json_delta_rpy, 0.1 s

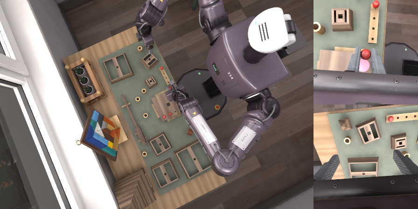R 376 -349 263, 0 0 -100, 0 100 0, 110. L 349 -81 132, 0 -53 -85, -100 0 0, 20. Base. Camera 520 84 1191, -5 -11 -99, -90 44 0

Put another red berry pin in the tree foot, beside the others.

{"left": {"position": {"x": 4.2, "y": 22.1, "z": 0.6}, "grip": 0.10}}
